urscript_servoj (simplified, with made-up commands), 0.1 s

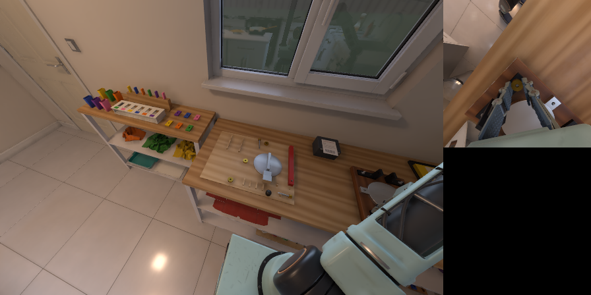R joints 38 52 -14 84 16 46 -25, 421 -420 66, 0 0 -100, 54 84 1, 27. Torso joints 396. Base. Camera -6 162 730, 62 22 -75, 33 -94 0
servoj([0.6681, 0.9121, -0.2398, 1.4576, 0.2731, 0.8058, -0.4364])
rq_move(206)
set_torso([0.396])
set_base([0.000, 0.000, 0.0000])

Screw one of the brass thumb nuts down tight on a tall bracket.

servoj([0.5997, 0.9270, -0.3465, 1.4639, 0.3907, 0.8170, -0.0354])
rq_move(221)
